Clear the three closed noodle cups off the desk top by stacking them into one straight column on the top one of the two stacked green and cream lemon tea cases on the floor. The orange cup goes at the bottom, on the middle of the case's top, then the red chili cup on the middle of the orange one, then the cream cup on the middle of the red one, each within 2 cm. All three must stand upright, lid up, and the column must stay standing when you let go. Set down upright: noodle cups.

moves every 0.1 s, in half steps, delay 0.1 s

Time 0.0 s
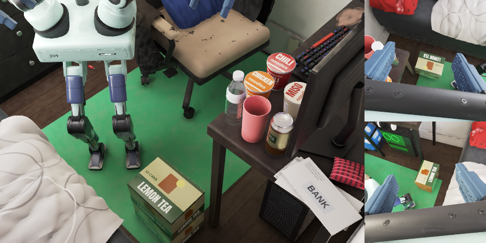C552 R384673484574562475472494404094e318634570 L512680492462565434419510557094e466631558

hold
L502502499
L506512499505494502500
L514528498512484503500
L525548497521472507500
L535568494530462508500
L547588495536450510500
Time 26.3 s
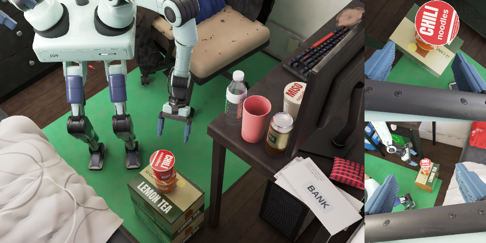C552 R384673484574562475472494404094e318634570 L483810478485584447404501528094e493686510

L584394542498474501500e516400583
L586396541498476501500
L586396541500476500500
L586396541500476500500
L584394542500474500500
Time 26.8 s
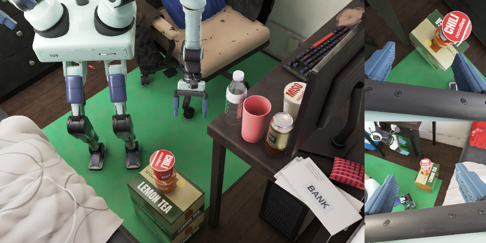C552 R384673484574562475472494404094e318634570 L500788486495583445401501510094e496665526

L584394542498474501500
L587394543500474500500
L587396543500476500500
L587394543500476500500
L586396541498474501500
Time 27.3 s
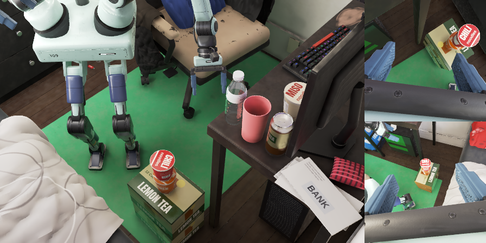C552 R384673484574562475472494404094e317634570 L518766495505583445400501492094e489648541

L587396538498472501500
L592398529498472501500
L598400519500470500500
L606408503500470500500
L611418482500468500500
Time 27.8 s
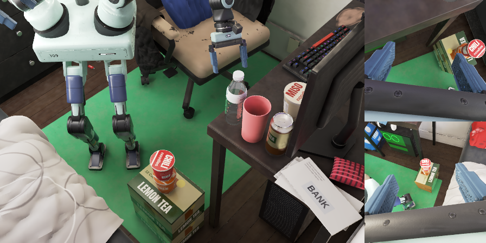C552 R384673484574562475472494404094e318634570 L536745502515583446404500474094e481639549

L614434461497466499500
L613450439497466499500
L609468421497468499500
L603480409500470500500
L592492405500472500500
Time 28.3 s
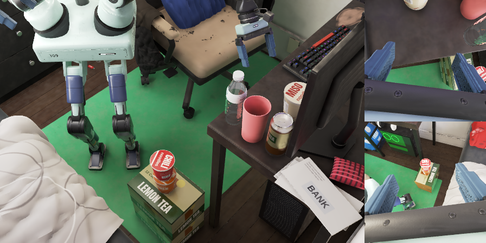C552 R384673484574562475472494404094e317634570 L559731495527582450412500453094e484642545

L578500409499476498500
L558502426497482499500
L541504447497488499500
L524502471
hold
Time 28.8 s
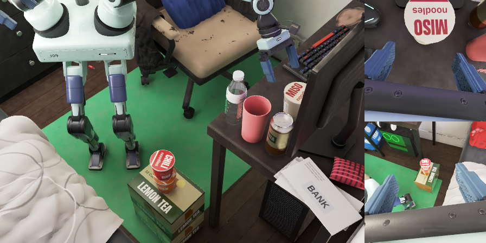C552 R384673483574562475472494404094e317634570 L574731478534582455420500440094e491654533

hold
L499500498
hold
hold
L505514493
L511528486
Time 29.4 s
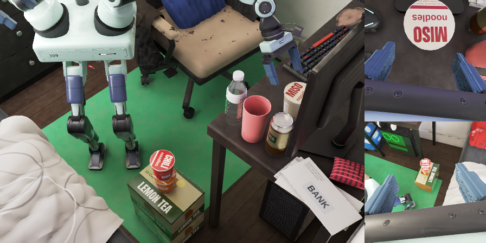C552 R384673484574562475472494404094e318634570 L576731476535582455421500439094e492656532

L517546476
L523556469
L524560466
L526560466
L525558468
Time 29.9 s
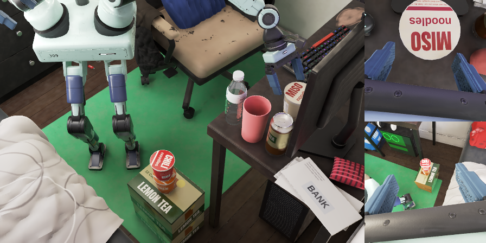C552 R384673484574562475472494404094e317634570 L579739472535582455421500439094e496663528

L525556468
L520548473
L516536479
L510522489
hold
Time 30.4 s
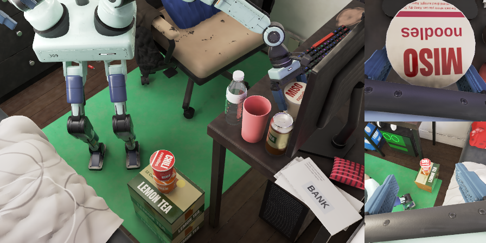C552 R384673484574562475472494404094e317634570 L584750466535582455421500439094e500676523

hold
L500500500500500500497
hold
L500500500500500500497
hold
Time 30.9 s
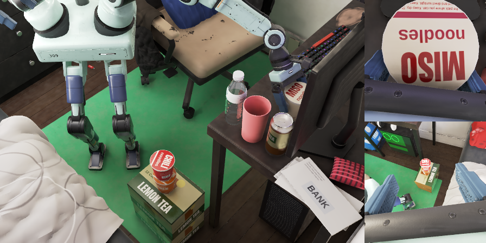C552 R384673484574562475472494404094e318634570 L584751465535582455421500439091e501677523

L500500500500500500497
hold
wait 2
L497482504
L495466507
L493452508
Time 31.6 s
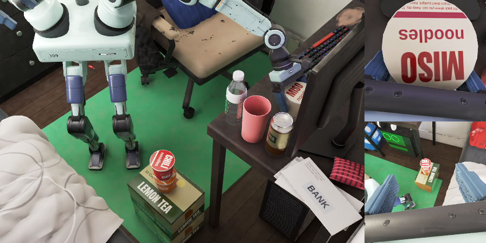C552 R384673484574562475472494404094e318634570 L584751465535582455421499439087e501677523

L493454508
L496468506
hold
hold
hold
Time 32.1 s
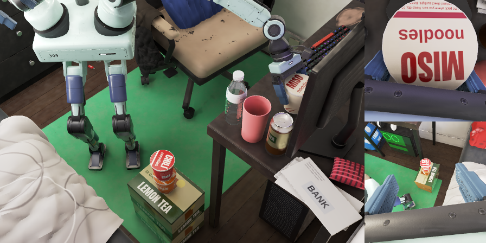C552 R384673484574562475472494404094e318634570 L583743466535582455421499439087e499672524

L487498515
L474498533499504498500
L453496558499508498500
L436494579500512500500
L422494597500514500500
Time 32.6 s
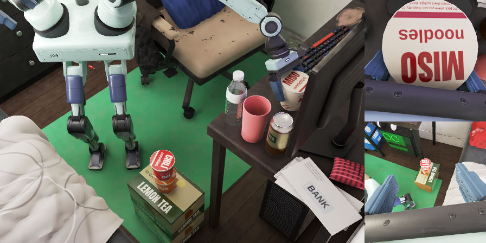C552 R384673483574563475472494404094e317634570 L580743471535582454420500440087e497666527

L414494603501514502500
L412496607500514500500
L410496608501516502500
L404500604500516500500
L397504594501518502500
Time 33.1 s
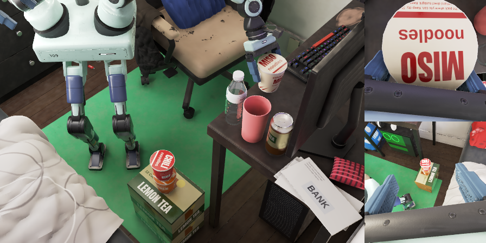C552 R384673484574562475472494404094e318634570 L563742491530582451415500448087e490648542

L384514573500522500500
L375524549501528502500
L369538514501534502500
L371546485501538502500
L375554456500538500500
